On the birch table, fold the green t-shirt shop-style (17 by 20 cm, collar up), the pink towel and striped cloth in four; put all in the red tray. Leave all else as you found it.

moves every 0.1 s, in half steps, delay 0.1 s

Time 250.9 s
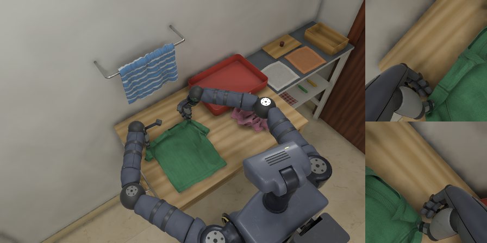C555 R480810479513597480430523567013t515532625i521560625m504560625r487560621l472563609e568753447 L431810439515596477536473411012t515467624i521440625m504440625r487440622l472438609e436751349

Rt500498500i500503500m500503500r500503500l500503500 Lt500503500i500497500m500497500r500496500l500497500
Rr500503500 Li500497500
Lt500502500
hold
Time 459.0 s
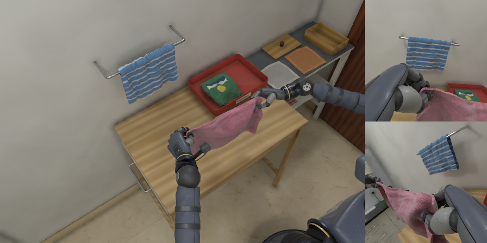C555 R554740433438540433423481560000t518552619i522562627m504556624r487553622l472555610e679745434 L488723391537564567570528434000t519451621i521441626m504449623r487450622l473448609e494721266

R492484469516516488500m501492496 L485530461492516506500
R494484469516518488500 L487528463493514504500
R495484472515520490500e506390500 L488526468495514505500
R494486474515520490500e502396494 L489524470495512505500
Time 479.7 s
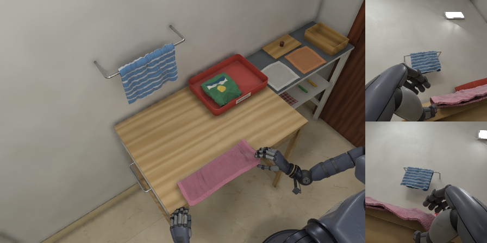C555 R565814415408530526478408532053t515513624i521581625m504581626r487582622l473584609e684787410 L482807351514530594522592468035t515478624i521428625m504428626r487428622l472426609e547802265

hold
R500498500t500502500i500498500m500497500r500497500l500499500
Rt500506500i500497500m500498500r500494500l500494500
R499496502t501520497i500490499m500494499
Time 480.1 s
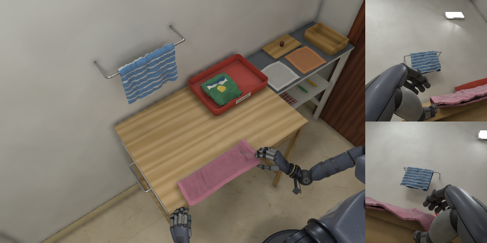C555 R565813415408530526478408532050t515515624i521579626m504579626r487579622l473582610e683787411 L482807351514530594522592468035t515478624i521428625m504428626r487428622l472426609e547802265

R499494502t500504500i500495500m500494500r500495500
R500494500t500502500i500495500r500496500l500496500
R501496498t500499501i500496500m500495500r500495500l500496500
R501496498m500495500r500495500l500496500
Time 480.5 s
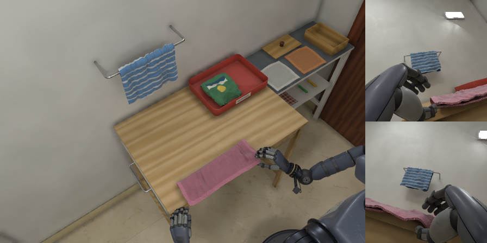C555 R565812415408530526478408532035t515522624i521572625m504573626r487573622l473575609e684786411 L482807351514530594522592468035t515478624i521428625m504428626r487428622l472426609e547802265

R500494500t500504500m500498500r500494500l500493500
Rt501518495i500491498m500495498r500494500l500493500
R500496500t500504500i500496500m500495500r500494500l500496500
R500496500t500501501l500496500
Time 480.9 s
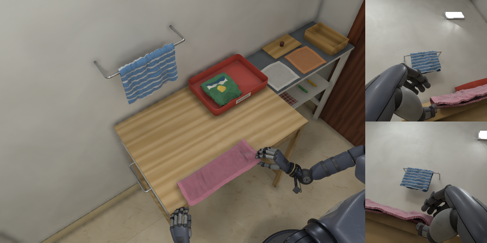C555 R565812415408530526478408532016t516534622i521564624m504567624r487566622l472568610e684786411 L482807351514530594522592468035t515478624i521428625m504428626r487428622l472426609e547802265

R500494500t499496502i500499501m500497501r500495500l500494500
R500494500t500501501i500497501m500495500
R500496500t500504500i500496500m500495500
Rt500504499m500498499r500497500l500497500
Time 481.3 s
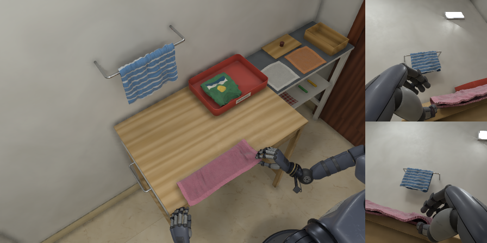C555 R565811415408530526478408532016t515532624i521562626m504562625r487561622l472563610e684786411 L482807351514530594522592468035t515478624i521428625m504428626r487428622l472426609e547802265

Rt502521492i500489496m500494497r500496500l500496500
R500498500t504534484i499481493m501491496r500496500
Rt505536480i499480491m501489496
Rl500499500
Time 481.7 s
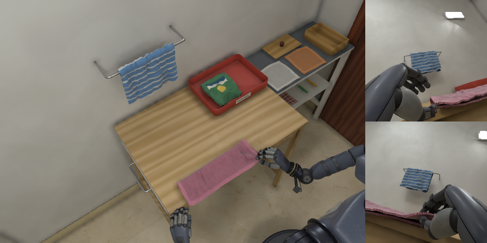C555 R565810415408530526478408532000t515544621i521558624m505556623r487557622l472559610e684786412 L482807351514530594522592468035t515478624i521428625m504428626r487428622l472426609e547802265

Ri499480491m500492497r500498500l500498500
Rt505530482i499479491r500498500
Rt506530482i500478491m500491497r500498500l500498500
R500498500t507531482r500498500l500498500
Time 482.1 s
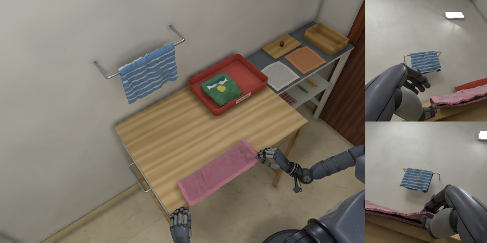C555 R565810415408530526478408532000t514544621i517559625m504555623r487555622l472557610e684786412 L482807351514530594522592468035t515478624i521428625m504428626r487428622l472426609e547802265

Rt507531481i503476490r500498500l500498500
R502496501t507532481m501491496l500498500
R502492501
R499490502i501476489r500499500
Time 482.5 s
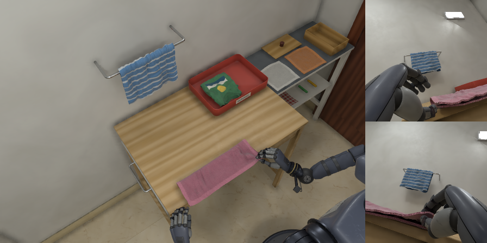C555 R565809415408530526478408532000t515544621i519559625m505555624r487553622l472555610e685785412 L482807351514530594522592468035t515478624i521428625m504428626r487428622l472426609e547802265

R497490503t506533480i501475489l500499500
R497488503m500490495
R499486504m500489495r500499500
R498484506l500499500
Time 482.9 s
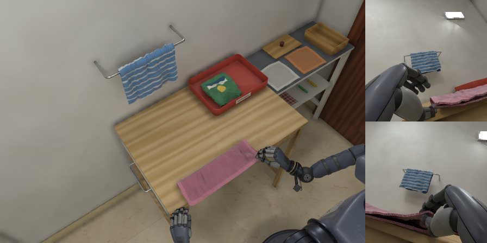C555 R564807416408531526478408532000t515546621i521557625m504555624r487552622l472554610e685784412 L482807351514530594522592468035t515478624i521428625m504428626r487428622l472426609e547802265

R496484507
R493486511i498476489
R493486513r500499500
R492486516
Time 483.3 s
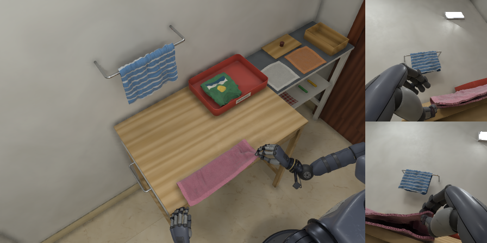C555 R563804418408530526478408532000t515546621i521557625m504555624r487551622l472553610e685783413 L482807351514530594522592468035t515478624i521428625m504428626r487428622l472426609e547802265

R491486518t506532480
R489492520m500489495
R488500522
R489506520l500499500
